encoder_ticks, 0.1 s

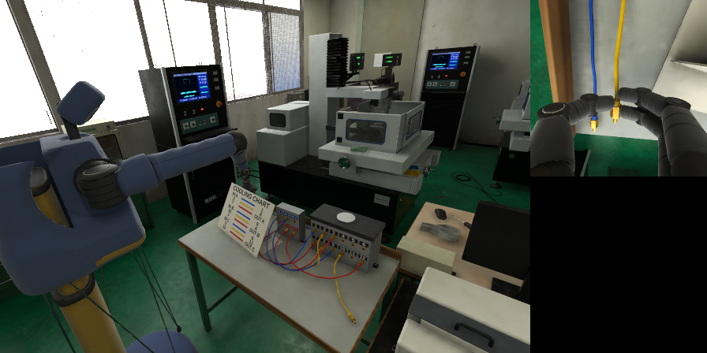R joints 94 2 -126 68 -58 16 -31, 884 71 899, 0 0 -100, -98 -18 0, 4, tips 0 -17 158, 15 7 160, -15 12 160. Torso joints 838. Base. Camera -8 -1223 1787, 58 71 -40, 75 -66 -7
3121,2068,619,2821,1389,2235,1696,4,0,-17,158,15,7,160,-15,12,160,838,0,0,2048

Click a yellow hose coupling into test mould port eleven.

3166,2083,628,2854,1371,2259,1703,0,0,-11,156,15,3,158,-15,8,158,838,0,0,2048
